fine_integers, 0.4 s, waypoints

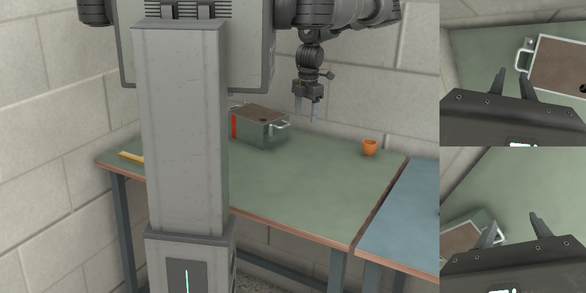R 483 -258 132, 0 0 -100, -72 -69 -1, 69. L 618 45 161, 26 -1 -97, -59 -79 -15, 30. Base. Camera -1040 -275 732, 88 19 -43, 20 -98 -2
48341,-25798,13235,-28825,12357,-10,6885,61812,4476,16074,-28798,9857,-3823,2983,0,0,0

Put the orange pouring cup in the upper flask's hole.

47786,-36661,13055,-26690,16559,-56,6885,60069,5047,18098,-29898,9819,-206,2983,-4,0,-1
